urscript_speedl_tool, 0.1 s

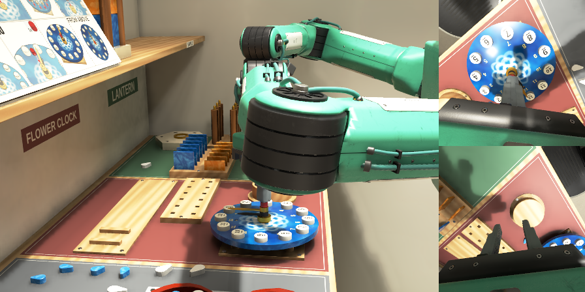R 87 299 1172, 0 100 0, 77 0 -63, 40. L 73 345 911, -1 100 0, -81 -1 -58, 0. Base. Camera 435, -1 26 96, 100 3 0

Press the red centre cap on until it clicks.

speedl(in_tool([0.000, 0.000, 0.000, 0.00, 0.00, 0.00]), a=5) # right
rq_move(163) # right
speedl(in_tool([-0.005, 0.010, -0.039, 0.00, 0.00, 0.00]), a=5) # left
rq_move(255) # left
set_base([0.000, 0.000, 0.00])
